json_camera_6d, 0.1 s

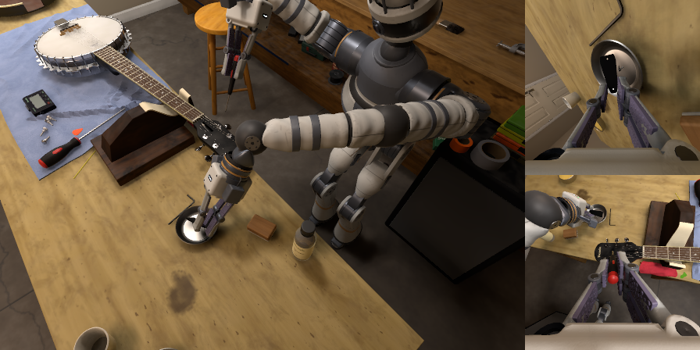R -61 -237 694, -28 88 39, -79 -44 43, 13. L -130 109 689, -48 79 38, 77 18 61, 16. Camera 670, 0 -58 -81
{"right": {"position": [-0.061, -0.237, 0.694], "rotation": [-0.550, 0.191, -0.813, -0.788, -0.442, 0.429], "gripper": 0.013}, "left": {"position": [-0.130, 0.109, 0.689], "rotation": [-0.410, -0.585, 0.700, 0.775, 0.182, 0.606], "gripper": 0.016}}

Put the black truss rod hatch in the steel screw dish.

{"right": {"position": [-0.061, -0.237, 0.694], "rotation": [-0.550, 0.191, -0.813, -0.788, -0.442, 0.430], "gripper": 0.000}, "left": {"position": [-0.130, 0.109, 0.689], "rotation": [-0.410, -0.585, 0.699, 0.774, 0.181, 0.606], "gripper": 0.026}}
